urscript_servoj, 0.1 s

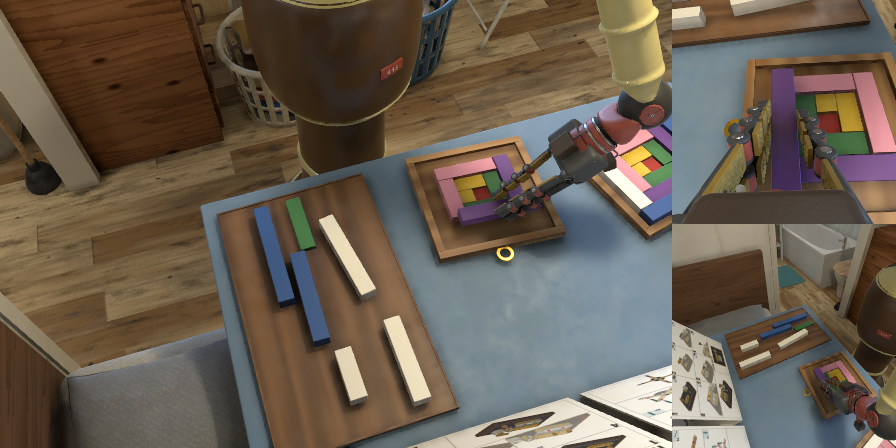R joints -10 54 20 75 141 -67 -26, 594 -64 71, -31 -64 -70, -89 45 -1, 28. Torso joints 401. Camera 966 -683 1046, -46 30 -84, 62 78 -6
servoj([-0.1708, 0.9391, 0.3564, 1.3112, 2.4649, -1.1635, -0.4480])
rq_move(201)
set_torso([0.401])

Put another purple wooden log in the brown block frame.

servoj([-0.1679, 0.9419, 0.3555, 1.3084, 2.4627, -1.1635, -0.4495])
rq_move(216)
